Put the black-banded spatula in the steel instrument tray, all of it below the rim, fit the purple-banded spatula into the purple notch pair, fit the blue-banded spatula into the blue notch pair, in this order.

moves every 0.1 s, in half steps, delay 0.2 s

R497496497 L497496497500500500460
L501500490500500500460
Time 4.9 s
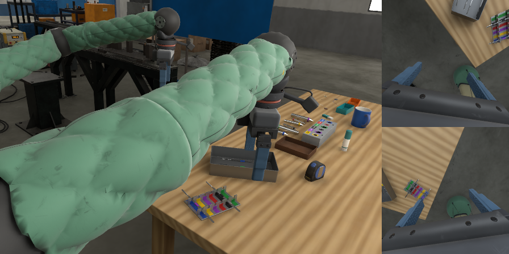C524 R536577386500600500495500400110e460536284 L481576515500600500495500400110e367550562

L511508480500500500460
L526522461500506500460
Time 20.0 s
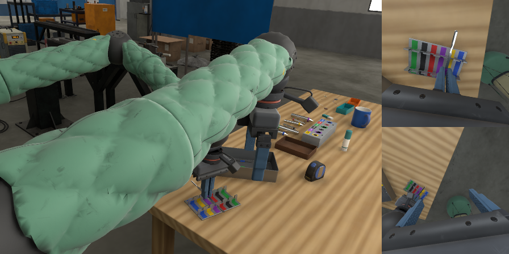C524 R536577386500600500495500400110e460536285 L520639438499600500416499446005e434545523

hold
L497496497
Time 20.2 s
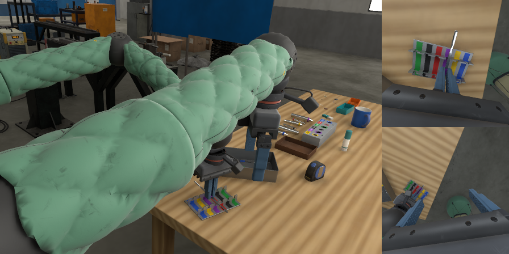C524 R537577386500600500495500400110e460536285 L523640440500600500416500446005e434546523

hold
hold
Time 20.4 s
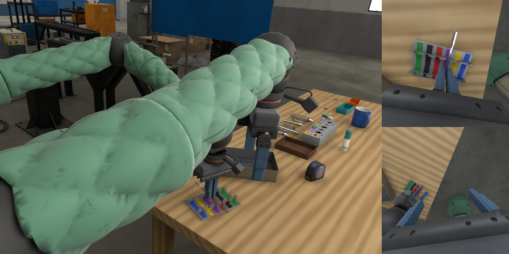C524 R536577386500600500495500400110e460536284 L523640440500600500416500446005e434546523

hold
hold
hold
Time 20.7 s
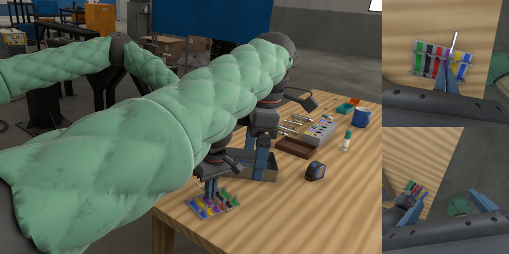C524 R536577386500600500495500400110e460536284 L523640440500600500416500446005e434546523

L499498499
L499502499
L500506500
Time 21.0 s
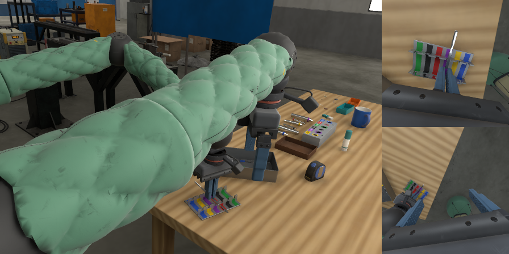C524 R536577386500600500495500400110e460536284 L523641440500600500416500446005e434546523

L499504499
L499504499
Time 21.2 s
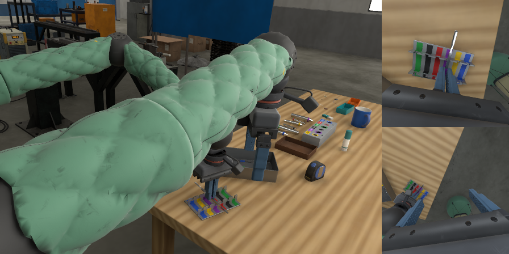C524 R536577386500600500495500400110e460536284 L523641440500600500416500446005e435546523

L499506499e516508485
L499510499e516508485
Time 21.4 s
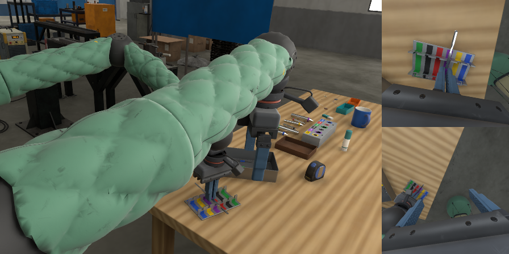C524 R536577386500600500495500400110e460536284 L523642440500600500416500446005e435547523

L499508499
L497506500
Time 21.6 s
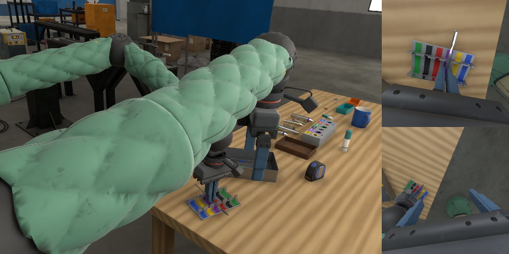C524 R536577386500600500495500400110e460536284 L523643440500600500416500446005e435547522

hold
hold
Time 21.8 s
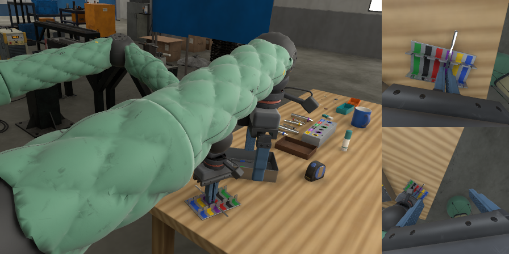C524 R536577386500600500495500400110e460536285 L523644440500600500416500446005e435547522

L499496499
hold
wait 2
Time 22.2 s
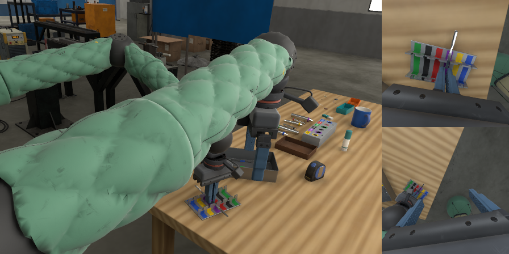C524 R536577386500600500495500400110e460536285 L523644440500600500416500446005e435547522

L496496499500500500510
L496496499500500500507
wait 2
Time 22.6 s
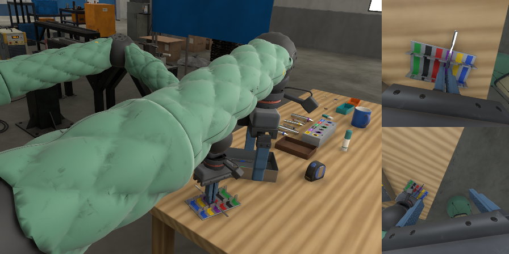C524 R536577386500600500495500400110e460536285 L523644440500600500416500446005e435547522

hold
hold
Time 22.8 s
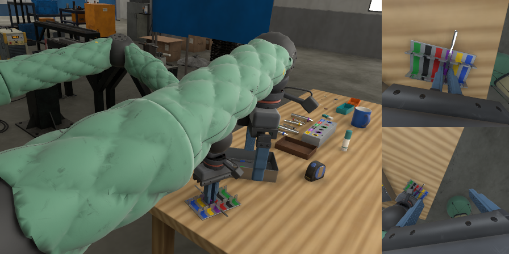C524 R536577386500600500495500400110e460536284 L523644440500600500416500446012e435547522

L499486499
L499474499
L500460503
L504452513500498500500
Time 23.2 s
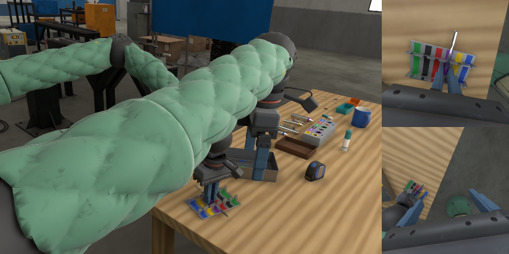C524 R536577386500600500495500400110e460536284 L523644440500600500416500446012e435547522

L518450535501490499500e497490500
L531458560503482497500e496490501
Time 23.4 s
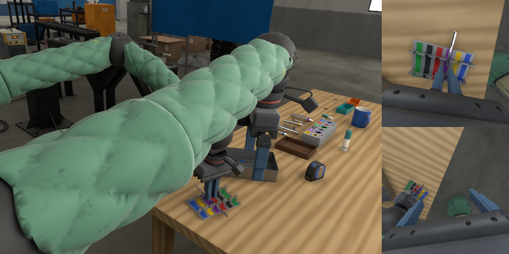C524 R536577386500600500495500400110e460536284 L523640440500600500416500446012e434546523

L542468579504470496500e496500504
L546478589504462496500e501508501
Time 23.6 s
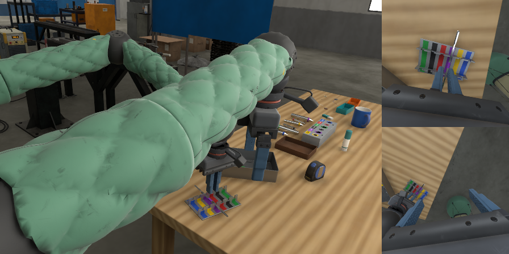C524 R536577386500600500495500400110e460536284 L525635443500600500417501444012e433544524

L549486595506456494500e504508499
L550490596507454493500e510508493
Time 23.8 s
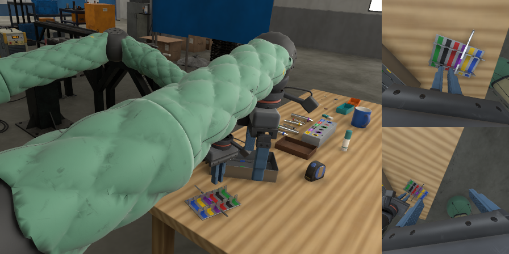C524 R536577386500600500495500400110e460536285 L530632452502600502423502436012e431543526

L549494592509456494500e516510487
L550496594507454496500e521512482
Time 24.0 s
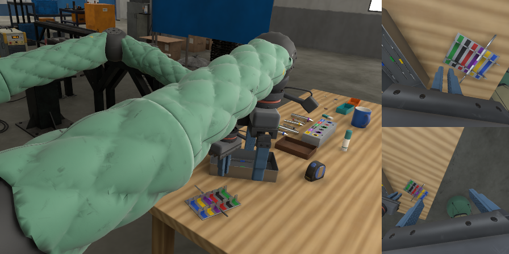C524 R536577386500600500495500400110e460536284 L535631462503600503434505425012e430543527

L549496592507456496500e527510476
L549498595510454496500
